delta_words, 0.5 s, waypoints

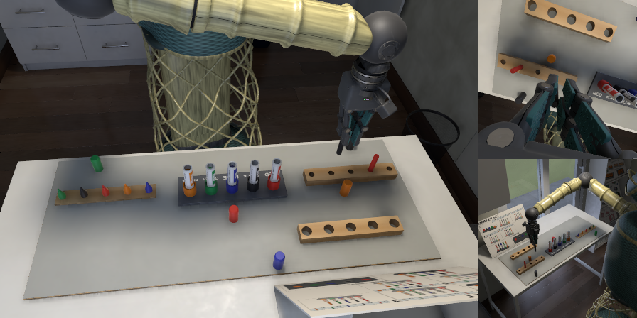R 254 581 583, 1 100 0, -99 1 -12, 11. Camera 781, 2 76 65, 100 -2 0

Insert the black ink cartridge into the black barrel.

R left 201 up 10 near 33 tipleft 1 close 11
